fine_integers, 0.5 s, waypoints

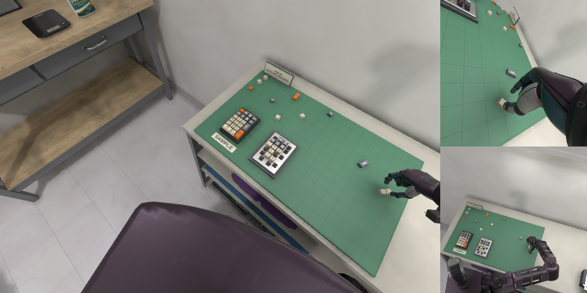R 450 -374 50, 0 0 -100, 86 51 0, 12, tips 13 22 105, 12 57 105, 5 36 62, -8 34 56, -17 33 50. Base. Camera 108 23 589, 42 20 -89, 42 -91 0
44971,-37438,5018,15575,27274,71,1177,1260,2216,10452,1240,5679,10541,515,3626,6216,-794,3403,5556,-1745,3297,4995,0,0,0

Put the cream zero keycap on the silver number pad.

44931,-38654,4923,15799,27111,30,1169,1273,2213,10454,1207,5700,10516,504,3653,6184,-795,3405,5556,-1727,3298,5008,21,-32,5
